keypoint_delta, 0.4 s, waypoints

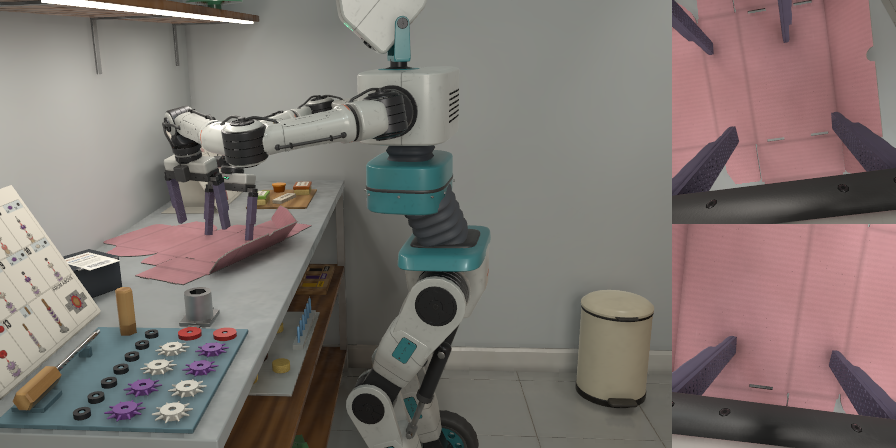R -310 495 1809, -10 98 -18, -87 0 49, 128. L -343 416 1651, 9 98 18, 87 1 -49, 128. Base. Camera 512, -1 25 97, 100 3 0

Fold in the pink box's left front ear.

R499509501504501498496501503 L530497402502499499502501500
